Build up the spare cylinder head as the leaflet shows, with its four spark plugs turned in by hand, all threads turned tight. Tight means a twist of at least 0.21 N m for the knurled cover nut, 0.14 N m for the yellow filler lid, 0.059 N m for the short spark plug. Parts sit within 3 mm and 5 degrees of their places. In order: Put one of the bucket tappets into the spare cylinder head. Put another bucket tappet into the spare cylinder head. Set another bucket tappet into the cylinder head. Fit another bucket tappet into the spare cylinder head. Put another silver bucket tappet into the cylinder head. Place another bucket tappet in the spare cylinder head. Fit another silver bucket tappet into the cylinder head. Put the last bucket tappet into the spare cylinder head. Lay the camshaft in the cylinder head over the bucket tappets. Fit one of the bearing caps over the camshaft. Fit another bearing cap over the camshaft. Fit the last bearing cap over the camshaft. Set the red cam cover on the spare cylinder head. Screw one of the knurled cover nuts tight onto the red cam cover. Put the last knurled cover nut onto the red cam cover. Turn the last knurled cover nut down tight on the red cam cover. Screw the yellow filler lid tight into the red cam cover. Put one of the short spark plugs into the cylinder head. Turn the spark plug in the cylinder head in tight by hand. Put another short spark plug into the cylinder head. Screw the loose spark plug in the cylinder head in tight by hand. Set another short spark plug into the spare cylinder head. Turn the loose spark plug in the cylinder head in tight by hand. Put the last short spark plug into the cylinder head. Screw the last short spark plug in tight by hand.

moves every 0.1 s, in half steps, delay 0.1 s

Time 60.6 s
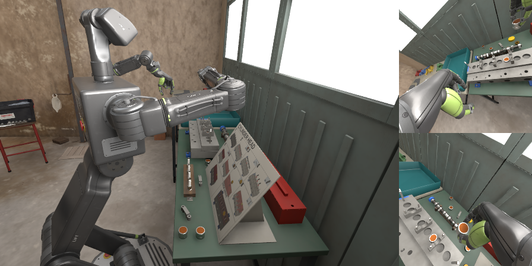C524 R526577513492597525590496544015t515526624i515565625m507545562r490542556l478542551e525538415 L450569548501600500418501442025t515481624i515425625m506456574r490460566l479461560e359547545

R490518516500504500500
R476538534500508500500
R466556550500512500500
R464564558502514499500
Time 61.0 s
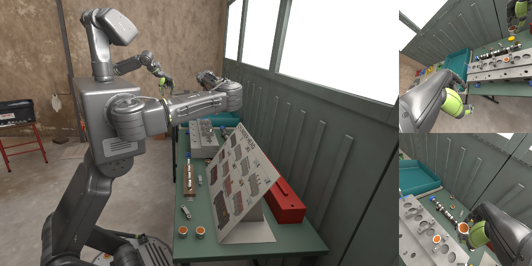C524 R524582517492597525591497542015t515526624i515565625m507545562r490542556l478542551e523540419 L450569548500600500418500442025t515481624i515425625m506456574r490460566l479461560e359547545

R463570562502514499500
R466570560502514499500
R466572554502514499500
R470570546503512500500e443558557
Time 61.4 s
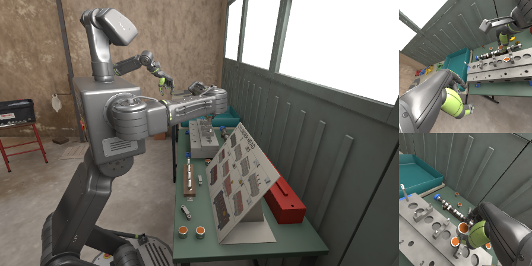C524 R515599533496597526595496530015t515526624i515565625m507545562r490542556l478542551e513549435 L450569548500600500418500442025t515481624i515425625m506456574r490460566l479461560e359547545

R483560526e462548535
R493546508500502500500
R499524498
hold
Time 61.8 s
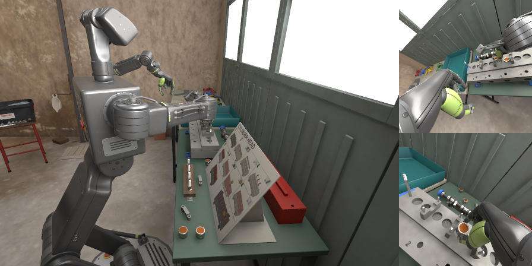C524 R512612538497597526596496526015t515526624i515565625m507545562r490542556l478542551e505558443 L450569548500600500418500442025t515481624i515425625m506456574r490460566l479461560e359546545

hold
hold
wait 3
R501496494
hold
